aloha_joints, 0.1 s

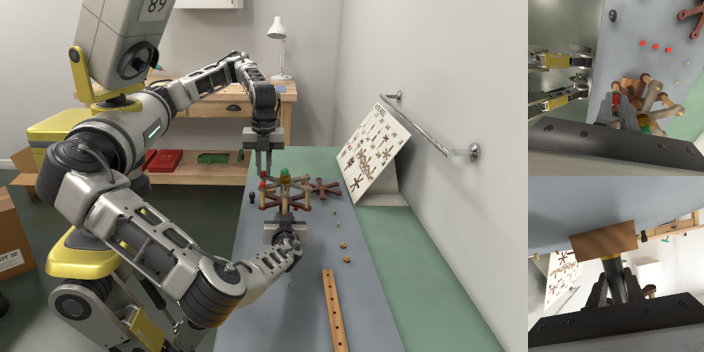R joints 59 24 -98 82 1 27 -124, 411 116 844, 0 99 -14, -100 0 0, 29. L joints 111 46 -105 124 103 -83 -15, 351 153 973, 0 0 -100, 100 0 0, 14. Torso joints 385. Base. Camera 383 -717 1386, -3 90 -44, 100 4 0
[1.938, 0.806, -1.825, 2.156, 1.791, -1.450, -0.266, 0.13, 1.033, 0.413, -1.708, 1.438, 0.013, 0.469, -2.170, 0.26, 0.385, 0.000, 0.000, 0.000]

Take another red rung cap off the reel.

[1.948, 0.806, -1.815, 2.153, 1.806, -1.462, -0.268, 0.00, 1.033, 0.413, -1.709, 1.439, 0.013, 0.468, -2.170, 0.00, 0.385, 0.000, 0.000, 0.000]
